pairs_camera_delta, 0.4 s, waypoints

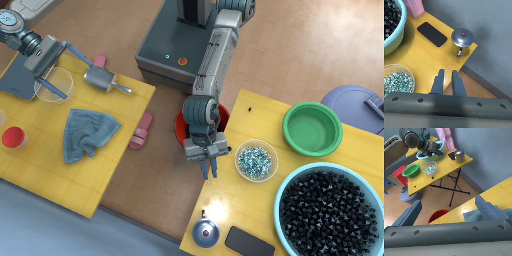R -338 -142 754, 74 61 28, -65 76 4, 110. L 51 131 748, 15 84 52, -98 20 -3, 15. Camera 919, -3 -31 -95

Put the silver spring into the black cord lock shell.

R: position x=+3 y=+32 z=+98 rotation rx=-0.1 ry=+0.0 rz=+0.0 | L: position x=+4 y=+32 z=+97
